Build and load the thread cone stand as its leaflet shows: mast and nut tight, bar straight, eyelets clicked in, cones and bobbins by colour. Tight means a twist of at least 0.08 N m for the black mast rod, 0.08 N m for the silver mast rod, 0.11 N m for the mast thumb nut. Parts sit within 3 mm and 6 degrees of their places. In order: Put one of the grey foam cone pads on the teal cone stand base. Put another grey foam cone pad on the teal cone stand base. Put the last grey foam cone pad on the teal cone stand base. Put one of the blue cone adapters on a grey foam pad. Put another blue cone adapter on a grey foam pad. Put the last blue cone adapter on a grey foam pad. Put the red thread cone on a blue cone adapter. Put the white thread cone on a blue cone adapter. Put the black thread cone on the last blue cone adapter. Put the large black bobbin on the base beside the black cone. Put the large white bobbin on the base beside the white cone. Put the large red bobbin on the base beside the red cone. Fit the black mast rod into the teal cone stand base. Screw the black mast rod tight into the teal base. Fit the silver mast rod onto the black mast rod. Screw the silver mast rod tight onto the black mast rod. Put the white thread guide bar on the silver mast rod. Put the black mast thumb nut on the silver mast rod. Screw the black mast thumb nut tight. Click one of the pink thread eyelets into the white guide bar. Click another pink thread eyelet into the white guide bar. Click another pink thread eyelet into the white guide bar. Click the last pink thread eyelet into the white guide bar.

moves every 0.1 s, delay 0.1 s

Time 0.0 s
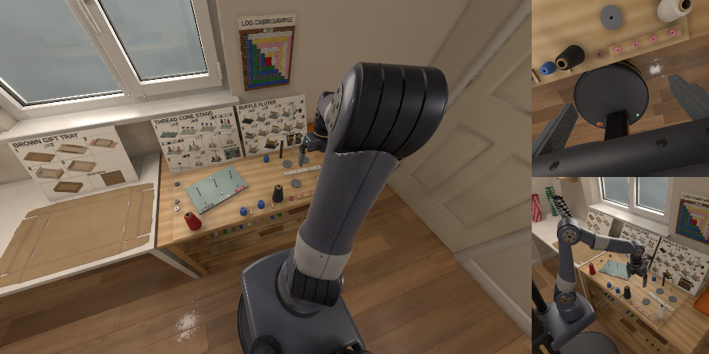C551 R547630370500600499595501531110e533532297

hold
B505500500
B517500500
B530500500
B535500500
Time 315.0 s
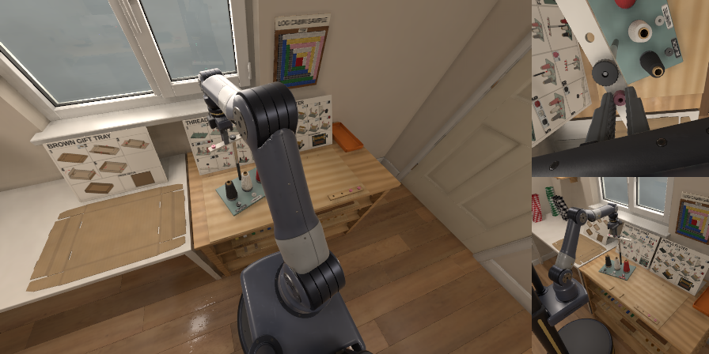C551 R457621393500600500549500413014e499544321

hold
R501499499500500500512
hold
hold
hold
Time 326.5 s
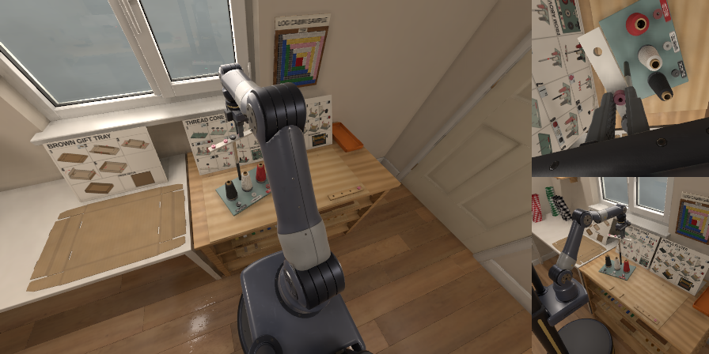C551 R471620404501600501549500413014e503546326

R501502499
R501505499
R500507499
R500509499
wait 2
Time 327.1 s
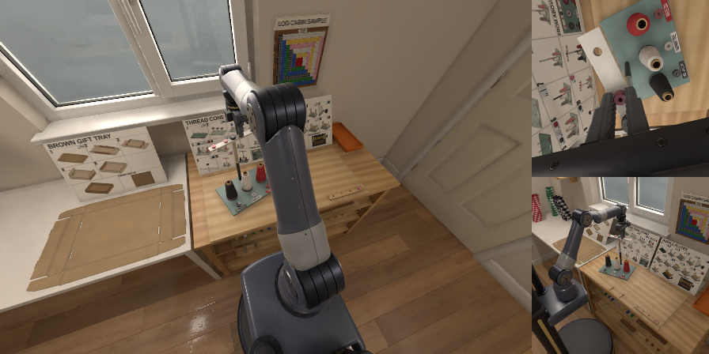C551 R473621403500600501550501414014e507546326

R501506499
R501503499
R500500499
R500498499
hold
R501497499
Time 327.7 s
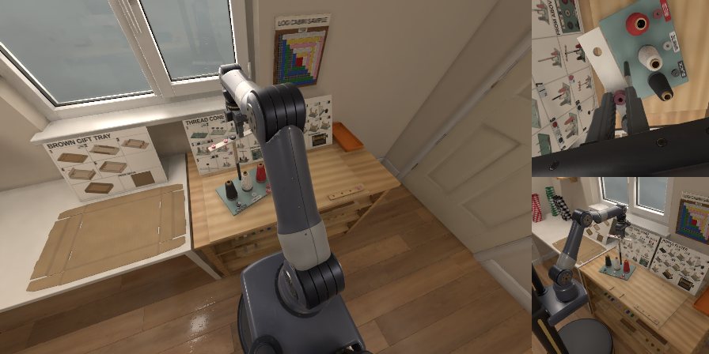C551 R471620404501600500549500413014e503546326

hold
hold
R501499499
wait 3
R501499499500500500512
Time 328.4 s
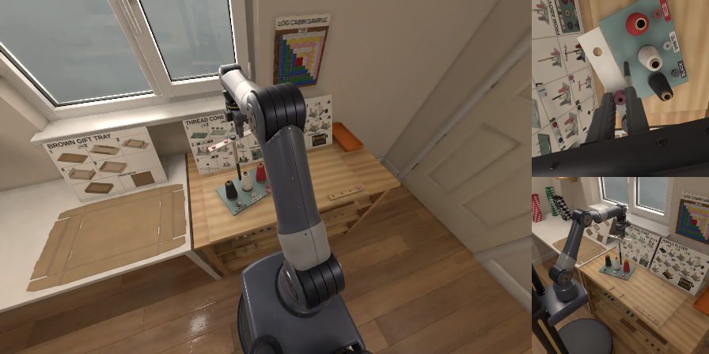C551 R471620404501600500549500413014e503546326

hold
hold
hold
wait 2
R502488499
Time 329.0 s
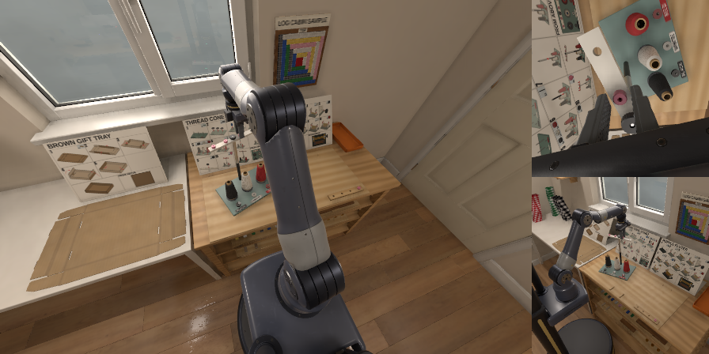C551 R471620404501600500549500413026e503546326

R506478499
R523479496
R540489494
R550505493
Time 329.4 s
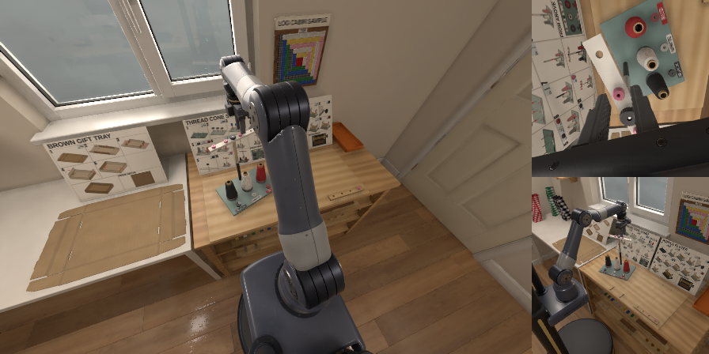C551 R478613403501600500549500413026e508542323

R551519493
R552525493
R553526493
R553525492
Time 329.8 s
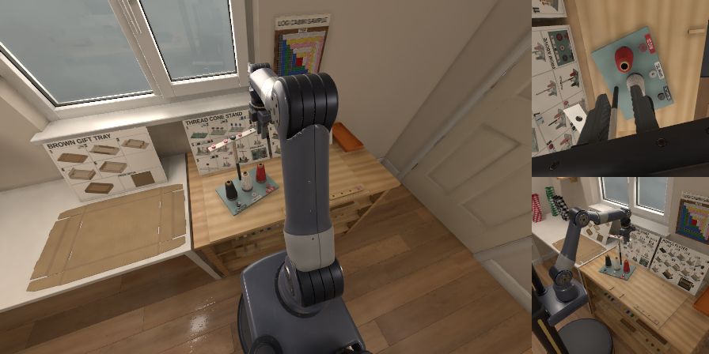C551 R500622400500600500549500413026e518539320

R553525492500500500503
R552526493
R552526493
R553526492
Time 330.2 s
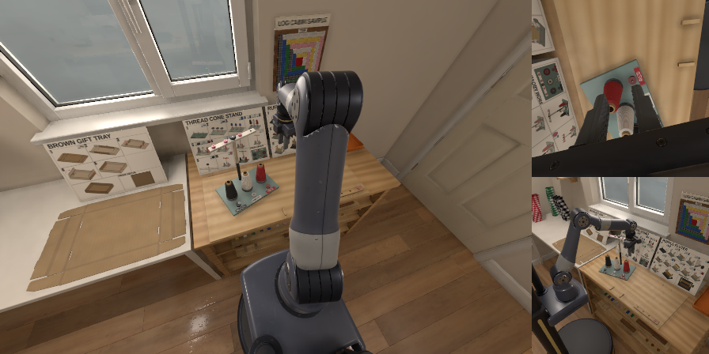C551 R520632398499600500549500413029e524538320

R553525492
R553525493
R552525493
R552526493
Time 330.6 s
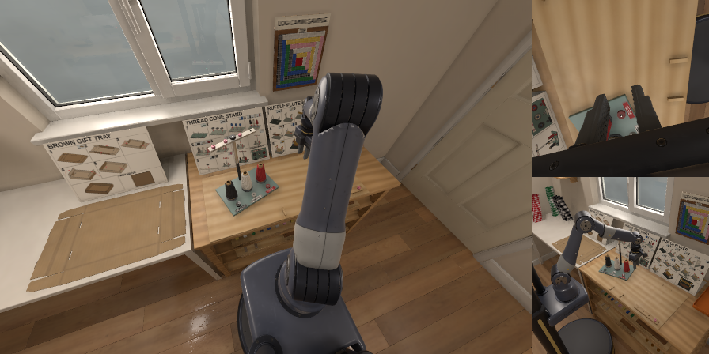C551 R543643395499600500549501413029e533540322

R552525493
R552525492
R553526492
R553526493500500499500
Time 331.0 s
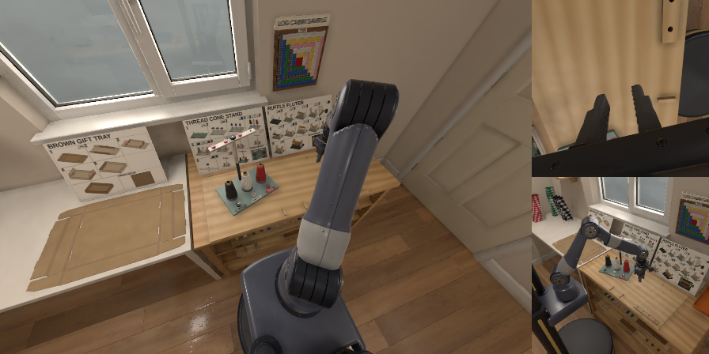C551 R566655391499600500549501413029e545545326

R552526493
R551525493
R552525492500500499503
R553525492
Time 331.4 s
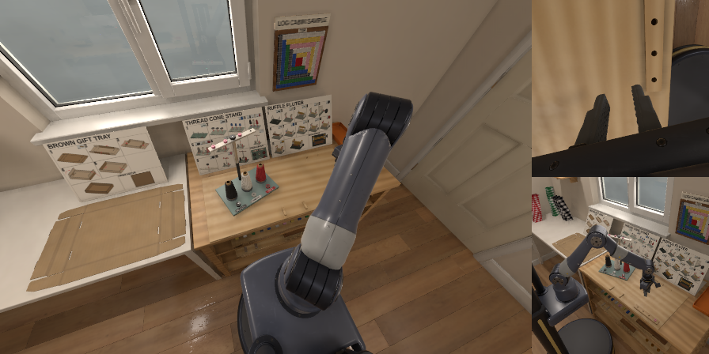C551 R588666389499600500549500413029e558554330

R552525493
R549525493
R545524493
R531522495
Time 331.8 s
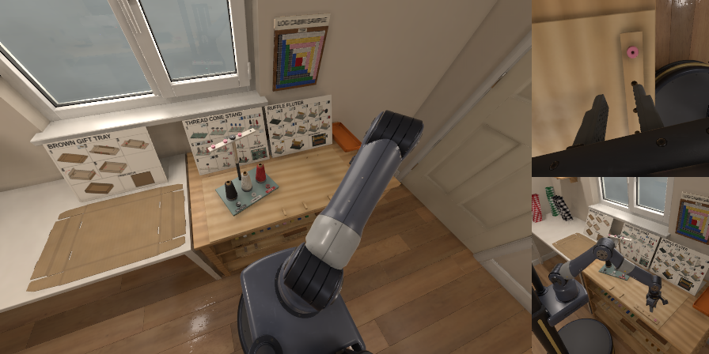C551 R611678385499600500549500413032e572566332

R515519498
R504510500
R500502500
hold
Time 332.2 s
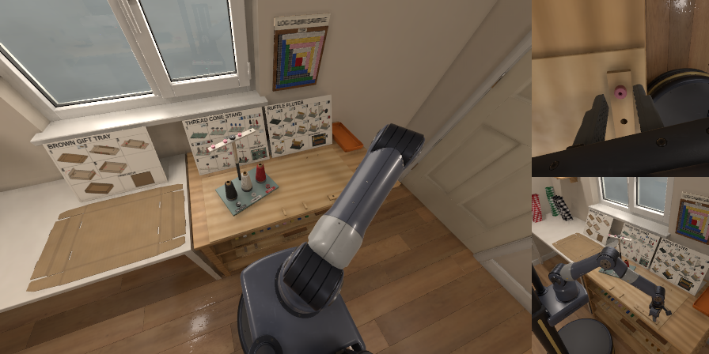C551 R620686384500600500549500413032e578574333

hold
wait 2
R498499499
R497499499
hold
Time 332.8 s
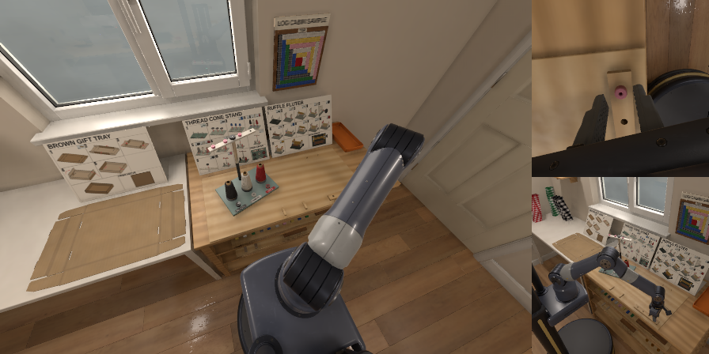C551 R620686384500600500549500413032e578573333

hold
hold
R499506499
R499511499
R499511499
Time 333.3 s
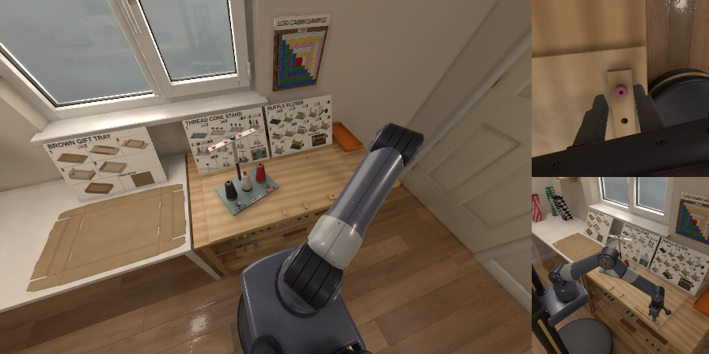C551 R619687384500600500549500413032e578574334

R500508499
R500504499
hold
hold
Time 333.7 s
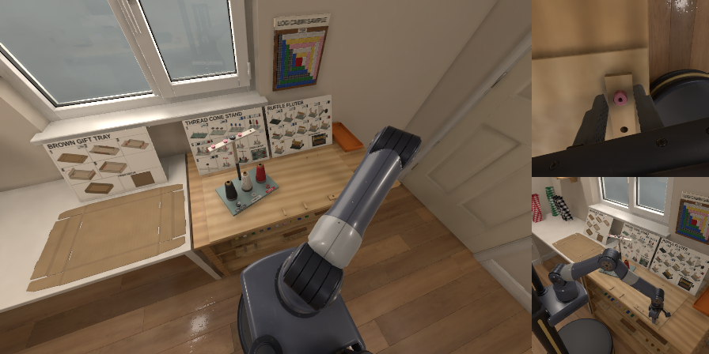C551 R619691384500600500549500413032e578576335

R499500499500500500475
hold
hold
hold
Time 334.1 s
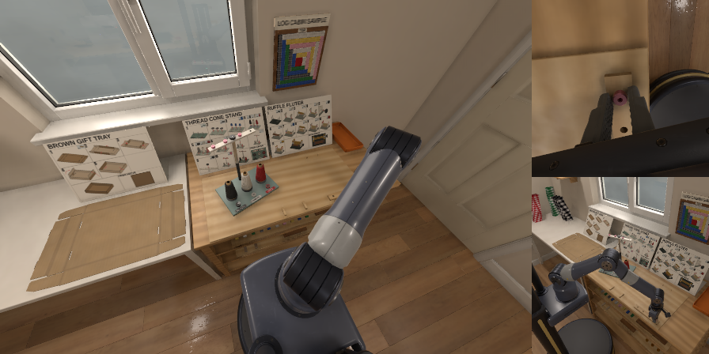C551 R619691384500600500549500413015e578576335

hold
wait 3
R498488500
R493477501
R476471505
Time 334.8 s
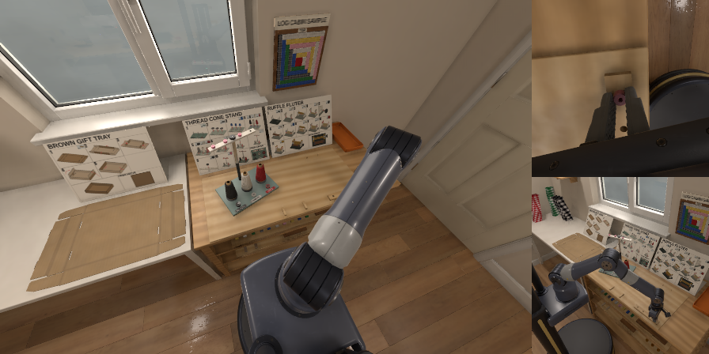C551 R619688384500600500549500413014e577573334

R459471508
R450470509
R448470509
R447470510
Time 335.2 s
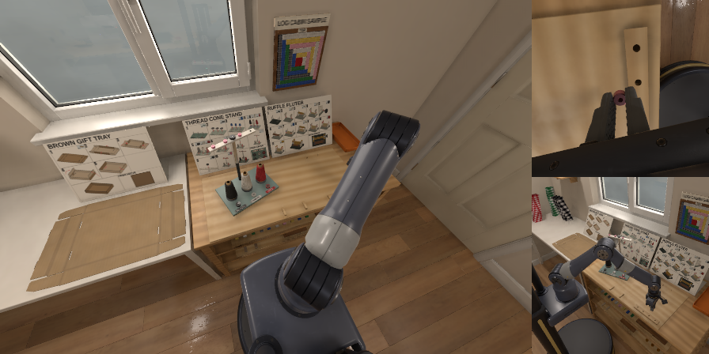C551 R601675388500600500549500413014e564560333

R448471510
R448471510
R447470510
R448470510
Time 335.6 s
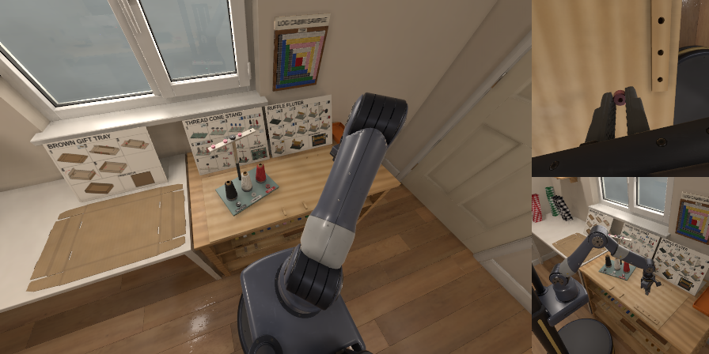C551 R578662392501600500549500413014e550550330

R448471509
R449471510
R449471510
R449471509
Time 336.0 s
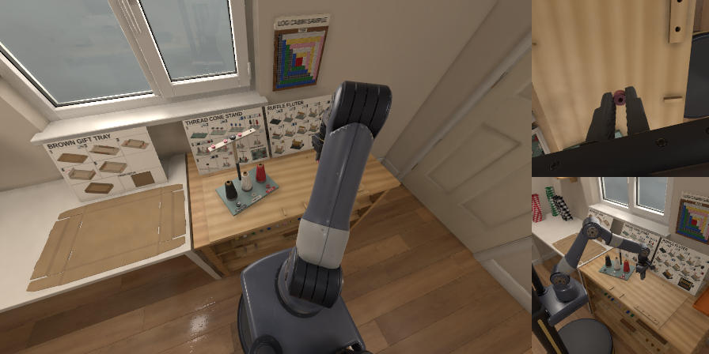C551 R558651397501600500549500413014e541545328

R448470510
R448470510
R449471509501500501500
R448471509
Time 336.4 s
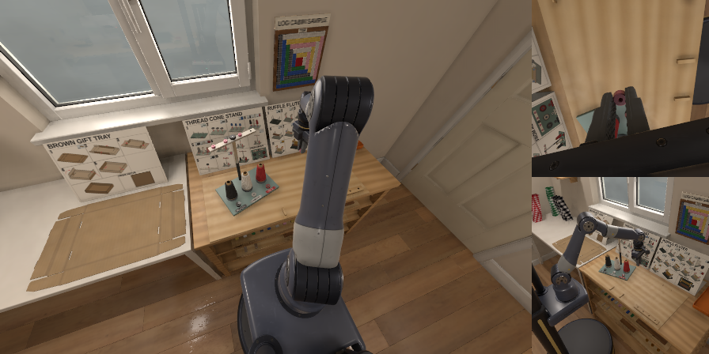C551 R536639401501600500549499413014e530542325

R448471509
R448470510
R449471510
R450471509
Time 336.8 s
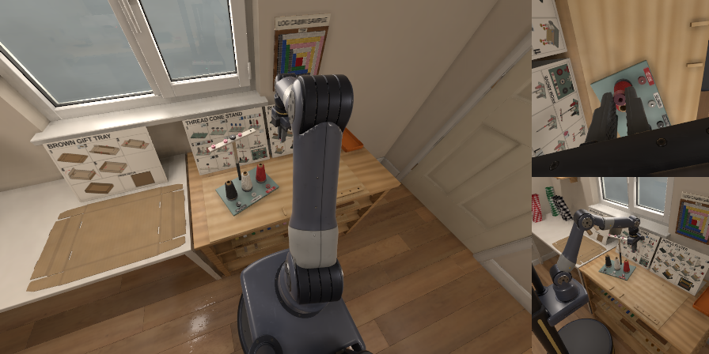C551 R510624406501600501549500413014e519542325

R449471509
R450476509
R453483509
R469499506
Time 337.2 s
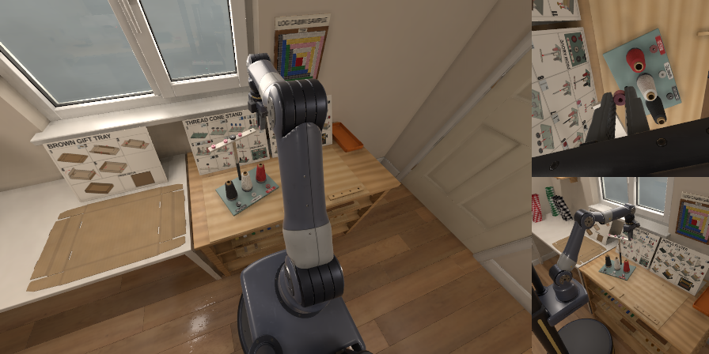C551 R491614410501600501549500413014e512545328

R486512503
R497512500
R500504499
hold
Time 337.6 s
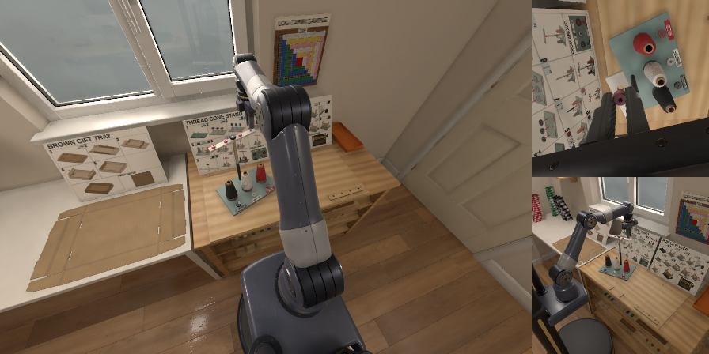C551 R482616412500600501549500413014e507549331

hold
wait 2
R502499499
R503499499
hold
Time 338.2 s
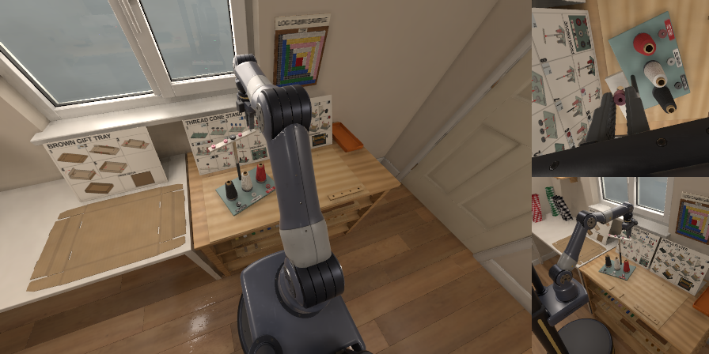C551 R482616412500600501549500413014e508549331

hold
hold
R501501499
R500503499
R500504499
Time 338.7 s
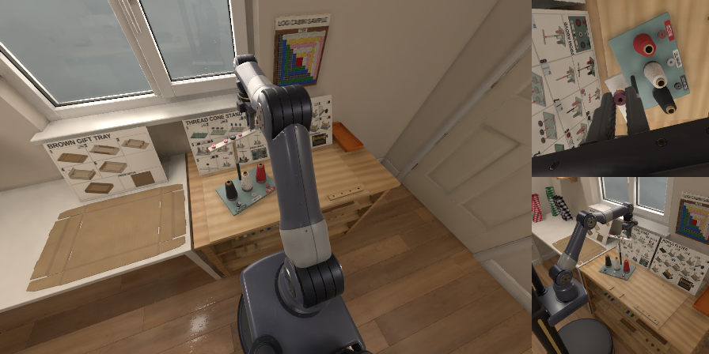C551 R482617412500600501549500413014e508549331

R500504499
R500504499
R500504499
R501504499
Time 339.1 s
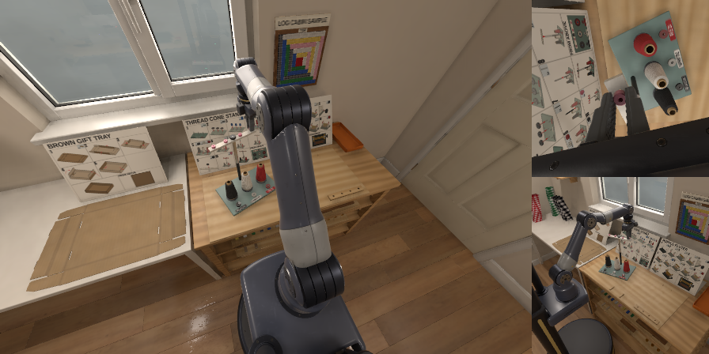C551 R482619412500600501549500413014e507549331

R501504499
R501503499
hold
hold
R500502499
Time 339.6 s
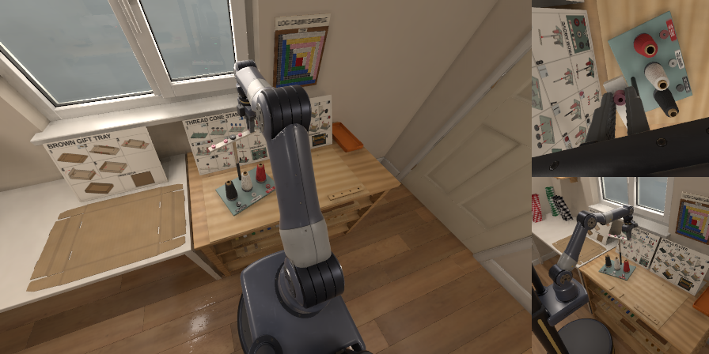C551 R482620412500600501549500413014e507549331

R501504499
R501507498
R500508498
R500508499
R500508498
